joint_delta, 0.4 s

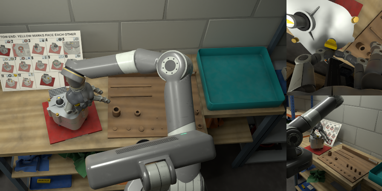R joints 13 58 65 97 -80 76 116, 554 293 159, 0 1 -100, 39 -92 0, 0, tips 0 -14 156, 30 112 167, 0 10 159, -30 114 165. Torso joints 865. Base. Camera -229 240 1441, 52 -15 -84, -21 -98 4

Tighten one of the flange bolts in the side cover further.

R496497492502506491578499t500502500i500504497m500497499r500502499 B500500500
